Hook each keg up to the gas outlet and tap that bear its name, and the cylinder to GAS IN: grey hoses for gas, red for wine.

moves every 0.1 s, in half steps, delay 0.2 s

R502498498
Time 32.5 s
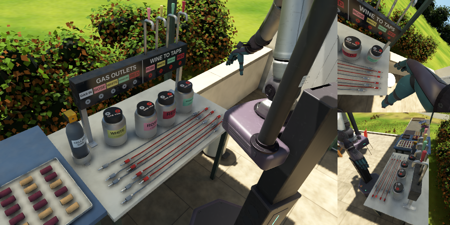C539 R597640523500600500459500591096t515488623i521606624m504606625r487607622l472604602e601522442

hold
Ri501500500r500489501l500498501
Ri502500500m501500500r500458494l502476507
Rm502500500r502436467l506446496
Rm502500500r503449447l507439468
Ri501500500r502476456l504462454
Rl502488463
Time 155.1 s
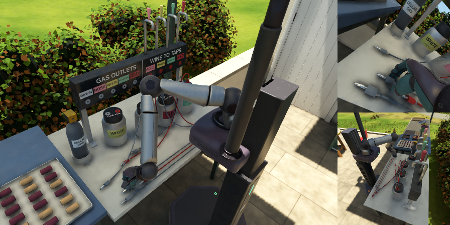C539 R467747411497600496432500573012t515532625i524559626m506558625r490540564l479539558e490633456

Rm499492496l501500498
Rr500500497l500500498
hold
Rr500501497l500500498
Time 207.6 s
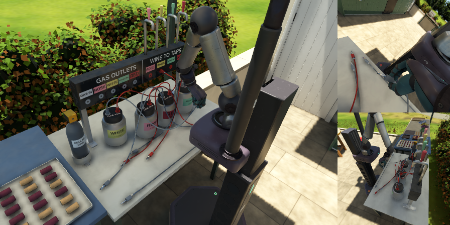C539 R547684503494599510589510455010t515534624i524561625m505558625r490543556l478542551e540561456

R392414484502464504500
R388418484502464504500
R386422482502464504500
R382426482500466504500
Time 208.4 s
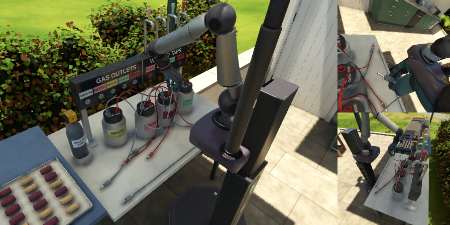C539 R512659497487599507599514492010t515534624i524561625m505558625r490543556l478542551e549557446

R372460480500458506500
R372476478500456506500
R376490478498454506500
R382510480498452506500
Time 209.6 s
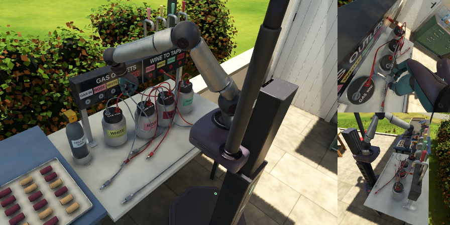C539 R455667492480598492577520561010t515534624i524561625m505558625r490543556l478542551e522572446

hold
R498506504500498502500
hold
hold
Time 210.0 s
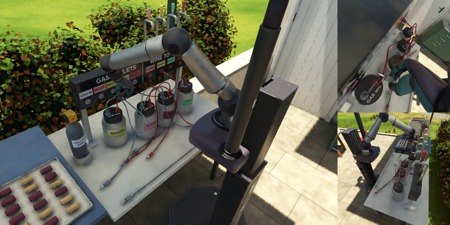C539 R450675495481598491572521566010t514534624i524561625m505558625r490543556l478542551e515579448

hold
R498498508500502500500
R490498514498506498500
R484498520498508498500
R482498522498508498500
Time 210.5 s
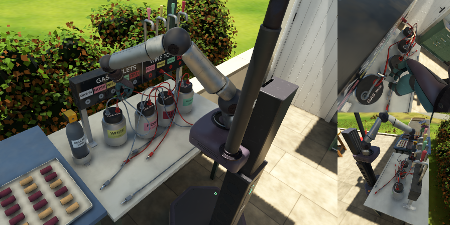C539 R449675496480598491572521566010t514534624i524561625m505558625r490543556l478542551e514579448

R484498520
R488498518
R488498514
R490498514
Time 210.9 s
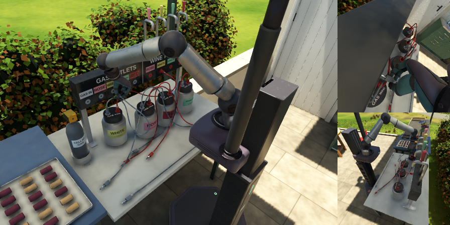C539 R446675499481598490575521563010t514534624i524561625m505558625r490543556l478542551e511583451

hold
hold
hold
hold
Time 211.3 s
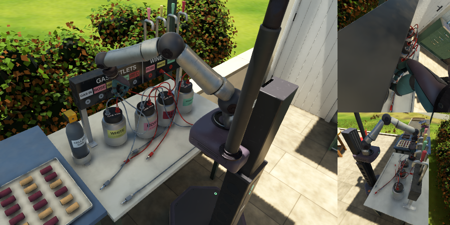C539 R444675501481598490575521563010t514534624i524560625m505558625r490543556l478542551e509585452

hold
R502498502
R500498504
R496496506
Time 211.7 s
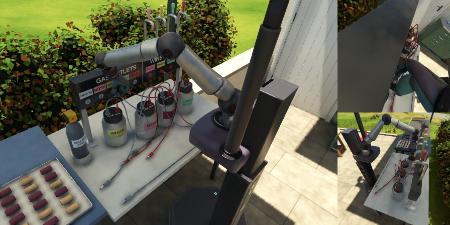C539 R444675501481598490575521563010t514534624i524560625m505558625r490543556l478542551e509585452

R492496510
R490496512
R488496516498502500500
R484496518
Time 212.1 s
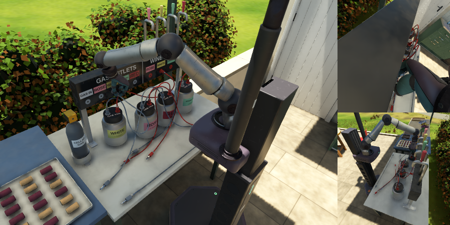C539 R443675502481598490575521563010t514534624i524560625m505558625r490543556l478542551e509586453

R480498520500504502500
R482498518502504502500
R480496520502504504500
R478498522
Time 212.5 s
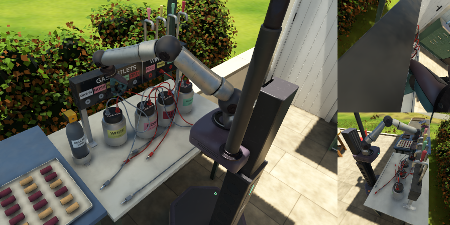C539 R441675504482598490576521561010t512535624i524561625m505558625r490543556l478542551e507589455

R478498522502502504500
hold
hold
hold
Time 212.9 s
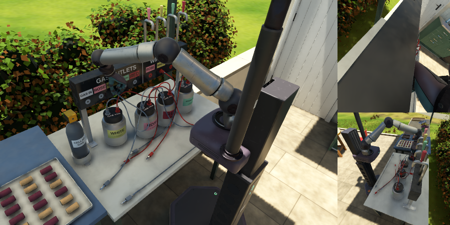C539 R439675506481598490577521560010t511535623i524561625m505559625r490543556l478542551e505592456

hold
R502498502
R510498494
R510498492
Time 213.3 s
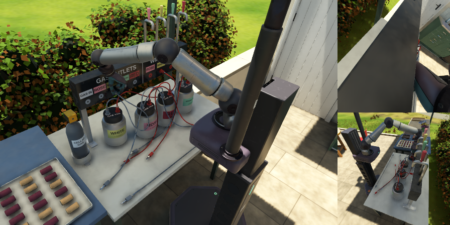C539 R439675506481598490577521560010t511535623i524561625m505559625r490543556l478542551e505592457

R510498494
hold
hold
hold
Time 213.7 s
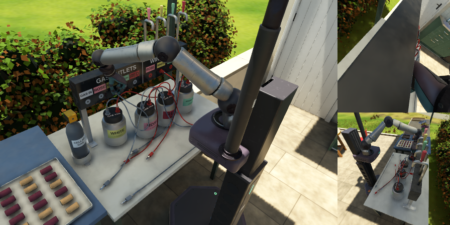C539 R439675506480598491577521560010t513535624i525560625m505559625r490543556l478542551e506590456

R504498498
R504498500t504519494i497491497m500491496r500499502l500499501
Rt502504499i499499499m501500499r500499504l501498505
Rt502494501i499504500m501506500r500496507l501498508
Rt502493500i500505500m501507500r500498508
Rt501493500i500505500m500507500
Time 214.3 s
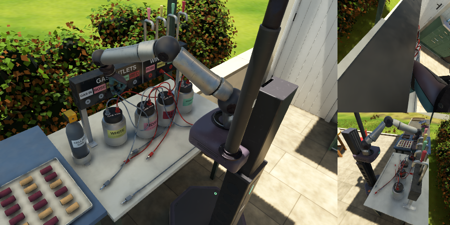C539 R439675506480598491577521560011t513534624i524561626m506559625r490542558l478541552e506590455

Rt500496500i500502500m500503500l500500502
R502498500t500499500
Rt500501500r500500501
R506492498t501507499i499497499m500498499r500501500
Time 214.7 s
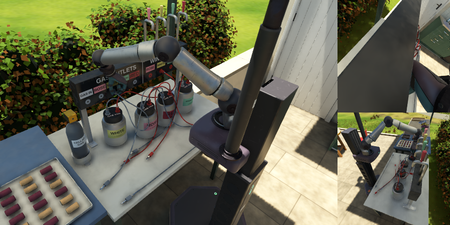C539 R440675506480598491577521560025t515527624i524566625m506567625r490540566l479539559e506590455

R512484494t500502500i500498500m500498500r500500501
R522470490t501508498i500496499m500496499r500500499l500500499
R530460484t501514496i499493498m500493498r500500497l500500497
R546452474t500498500i500501500m500500501r500499500l500499500
R564448462t499493502m500502501r500500501
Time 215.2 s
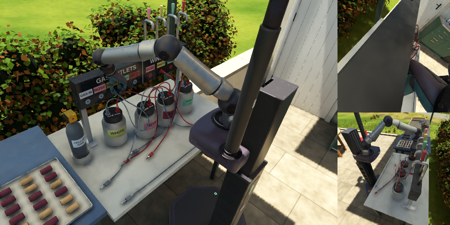C539 R441673505480598491577521560018t515531624i524564625m506564625r490540566l479539559e507588455

R586446452502500498500l500500502
R606446450
R620452456502500496500
R630460464502502496500l501500500
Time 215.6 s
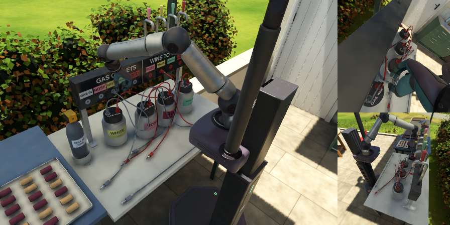C539 R450665499480598491577521560019t515530624i524564625m506564625r490540566l478539559e516578450

R636472479502510494500
R638484491504520494500
R640496503504528494500
R640508511502536494500
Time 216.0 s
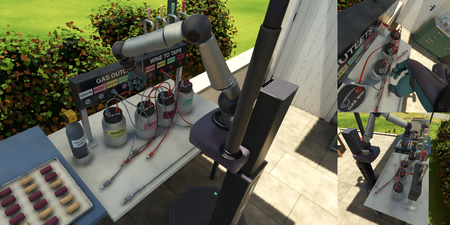C539 R470658493481598493578519560020t515529624i524564625m506564625r490540566l479539560e532565445

R638518519502540494500
R636526527502542494500
R634532532502542492500
R632538536502542492500
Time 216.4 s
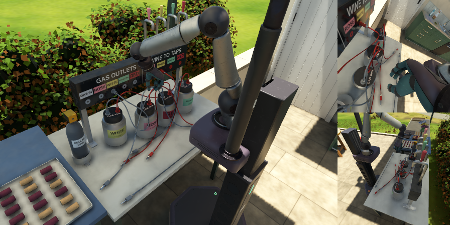C539 R492659494483599498588516545020t515529624i524564625m506564625r490540566l479539560e545559444

R628544538502544494500
R626548540500544494500
R624552542500544494500
R622556544500544494500
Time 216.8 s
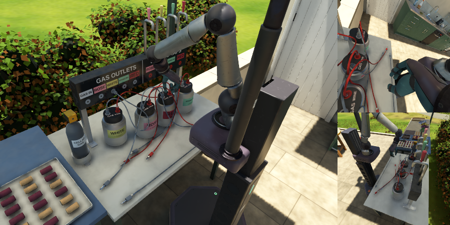C539 R514665500487599503597512522020t515529624i524564625m506564625r490540566l479539560e549557446

R618558544500544494500
R616560546500544494500
R616564548500544494500
R614566550500544496500e444536576
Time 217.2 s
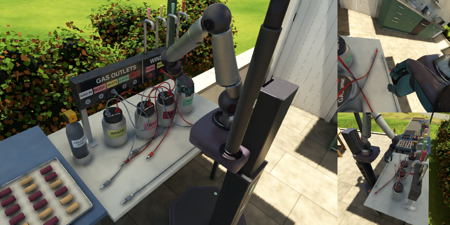C539 R534674507491599505600509497020t515529624i524564625m506564625r490540566l479539560e545559450

R612570552500544496500e446544592
R610572552500544496500
R606574552498546496500
R604576552498546496500
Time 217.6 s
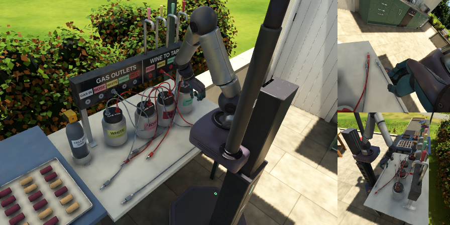C539 R552685516495600507596506472020t515529624i524564625m506564625r490540566l479539560e536564462

R602580552498546496500
R600584550498544496500
R596588550498544496500
R592592550498546498500
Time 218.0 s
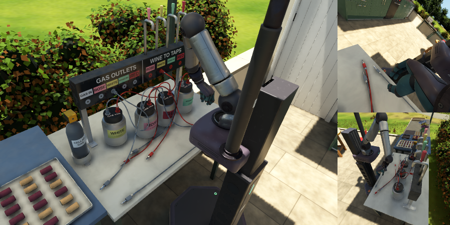C539 R569698524500600506586503448020t515529624i524564625m506564625r490540566l479539560e530576482

R586598548498546498500
R582602548498546498500e554606620
R572608542500544498500
R562610536500542500500
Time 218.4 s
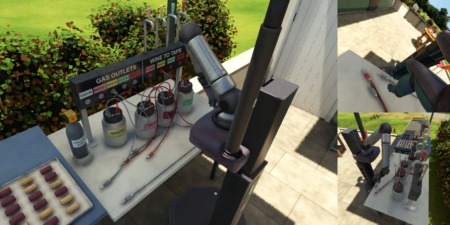C539 R584713533503600504569501428020t515529624i524564625m506564625r490540566l479539560e532592503

R544606524500534500500
R528592516500526500500
R514564506
R506534502
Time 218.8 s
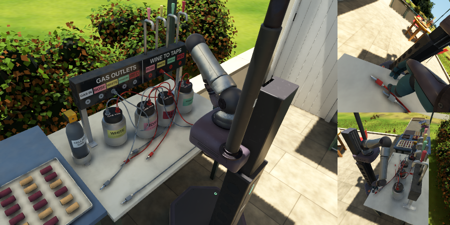C539 R595731539505600502550499413020t515529624i524564625m506564625r490540566l479539560e542610520

hold
hold
hold
hold
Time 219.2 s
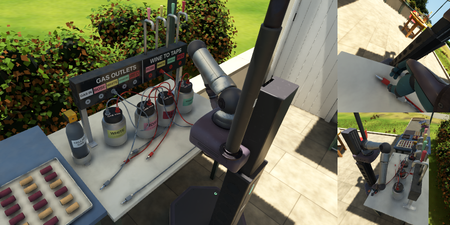C539 R597739540505600502544500410020t515529624i524564625m506564625r490540566l479539560e544618524

hold
R500498498
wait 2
R498510498502506500500
R496522496502510500500
R496532496500510500500
R498534496
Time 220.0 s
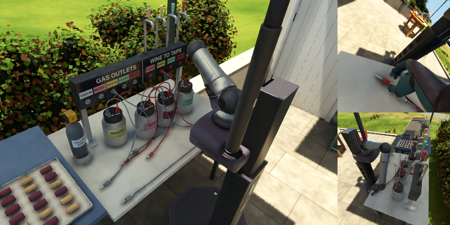C539 R597740540505600502543500410020t515529624i524564625m506564625r490540566l479539560e544618524

R500532498
R500526498
R500518498
R500510500
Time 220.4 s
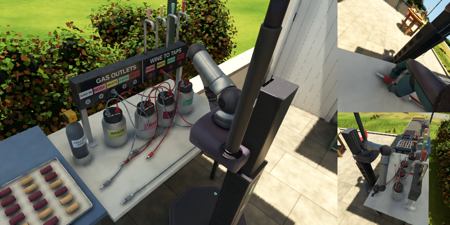C539 R596746540505600502540500408020t515529624i524564625m506564625r490540566l479539560e545623525

hold
R502502498
hold
hold
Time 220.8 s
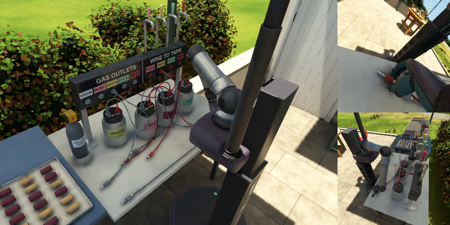C539 R596747540505600502540500408020t515529624i524564625m506564625r490540566l479539560e546624526

Rt500506500i500496500m500496500
hold
Rm500496500
Rt500507499m500496500
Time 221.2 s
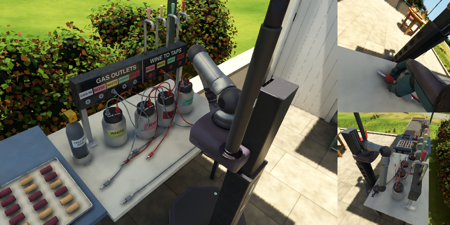C539 R596747540505600502540500408018t515530625i524563625m506562625r490540566l479539560e546624526

Rt500502499i500501500m500496500
Rm500496500
Rt501507498i500498499m500499499
Rt502516496i499494499m500496498r500500498l500500498
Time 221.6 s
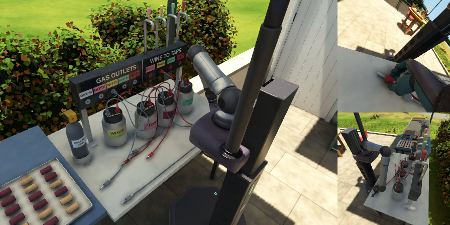C539 R596747540505600502540500408014t515532625i524562625m506558625r490540566l479539560e546624526

Rt502522493i499491498m499494497r500500497
Rt502521492i498490497m499492496l501500497
Rt502521492m499491496r500500497
Rr500500497l501501497
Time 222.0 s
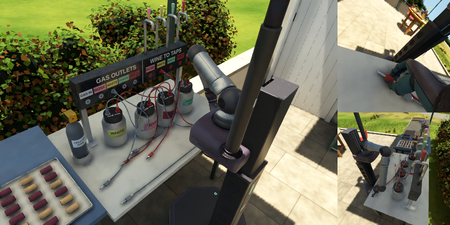C539 R596747540505600502540500408011t515534624i524562626m506558625r490540564l479539558e546624526

hold
Rr500500497l500500498
Rl500500498
Rr500501497l500500498
R500500498
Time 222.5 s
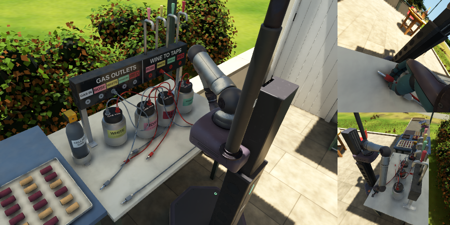C539 R596748540505600502540500408010t515535624i523562625m506558625r490540560l479540554e546624526

R498482498500498502500t503526490i498487496m500489495l500501498
R496452496500496502500t503527489i498486495r499501498
R488416492502488500500m499488494
R474390488504478500500r500501499l500501499
R456380480504468502500e450384432
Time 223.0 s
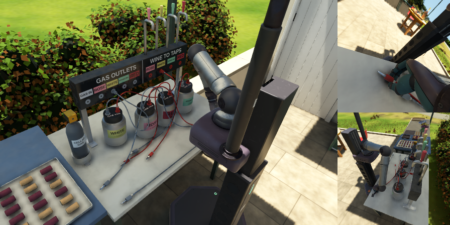C539 R596743540504600502541500409010t515535624i523562626m507558625r490541557l479541552e544619524

R442380472504460502500r500502499e446380414
R428386466502454502500e444384400
R420396462502452502500e446394390
R416402460502452502500e454400384
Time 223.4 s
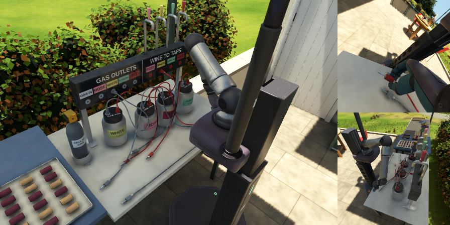C539 R588724537503600505557503418010t515535624i523562625m506558625r490543556l478542551e536599511

R416410460504452502500e464408382
R418412460504450502500e478412380
R420414460502450504500
R424412460502450504500
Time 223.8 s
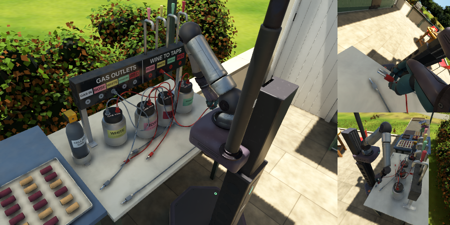C539 R574708531500600508578505437010t515535624i523562625m506558625r490543556l478542551e529583492

R428410462502450504500
R432410464502450504500
R436408466502452504500
R438408468502452504500
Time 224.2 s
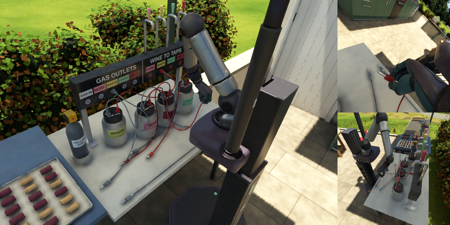C539 R563695526496600509591507459010t515535624i523562625m506558625r490543556l478542551e530573476

R440408472502452504500
R442412474500450504500
R442414478500450506500
R442418484500450506500
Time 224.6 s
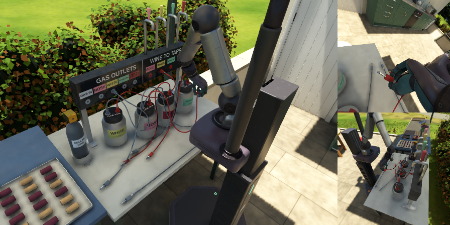C539 R552680520491599508598510486010t515535624i523562625m506558625r490543556l478542551e541561459

R440424490500450506500
R438432496500450504500
R434440504500452504500
R430452514498452506500
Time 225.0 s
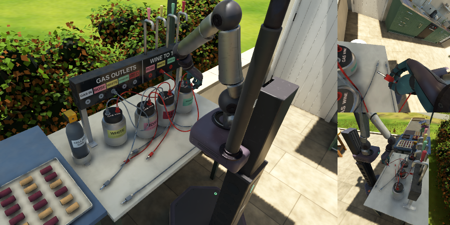C539 R541666517486599505598513514010t515535624i523562625m506558625r490543556l478542551e556555450

R426464524498450506500
R418482536498450506500
R412500548498450506500
R404520560498454506500
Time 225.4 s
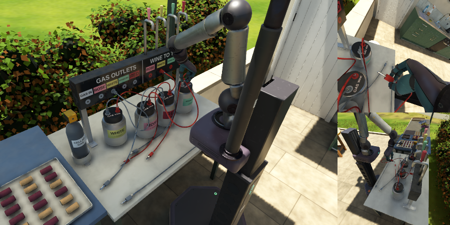C539 R530658519483599500590516541010t515535624i523562625m506558625r490543556l478542551e561554448

R402540572498458506500
R404556578498468504500
R412568578498480504500
R424572572
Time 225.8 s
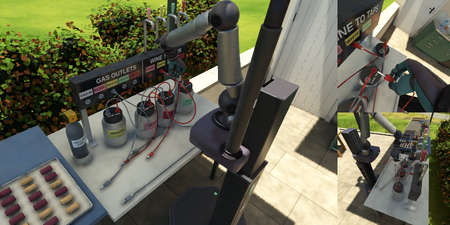C539 R514660528481598493575519563010t515535624i523562625m506558625r490543556l478542551e550557452

R438570560500498504500
R458552544
R480530524
R494512510
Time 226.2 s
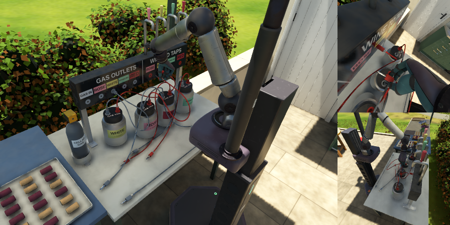C539 R500671540481598490569520569010t515535624i523562625m506558625r490543556l478542551e534566462

hold
hold
hold
hold
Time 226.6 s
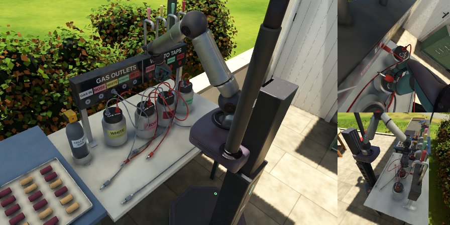C539 R497675543480598491569521569010t515535624i523562625m506558625r490543556l478542551e530569464

hold
R506500500
hold
hold
